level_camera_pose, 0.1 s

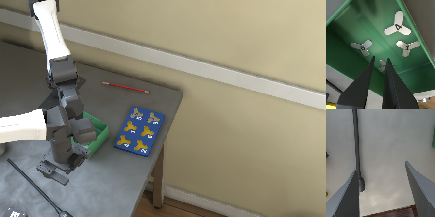R -285 1334 820, -2 100 -2, 50 3 86, 75. L -253 1390 1009, 3 97 -24, 99 1 14, 19. Camera 2262, 2 79 62, 100 -3 0
R429833455498600498550503586075 L437847502503597476599501514019

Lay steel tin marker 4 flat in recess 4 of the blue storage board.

L437848503500598480600500502019
